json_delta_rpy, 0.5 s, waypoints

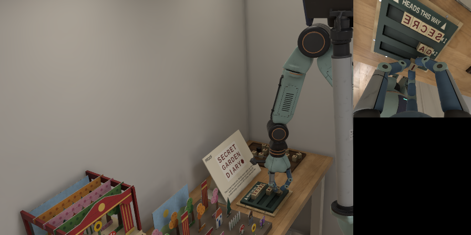R 241 218 60, 1 0 -100, 41 -91 1, 16, tips 0 -13 146, 15 7 147, -17 9 146. Base. Camera -822 1017 943, 86 -33 -39, -40 -91 -10

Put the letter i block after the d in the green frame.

{"arm": {"position": {"x": 1.8, "y": -0.4, "z": -13.4}, "rotation": {"roll": 0.3, "pitch": -0.4, "yaw": 0.5}, "grip": 0.01, "thumb": {"thumb_x": 0.0, "thumb_y": 2.1, "thumb_z": -1.1}, "index": {"index_x": -6.9, "index_y": -2.7, "index_z": -2.9}, "middle": {"middle_x": 5.0, "middle_y": -3.0, "middle_z": -2.0}}}
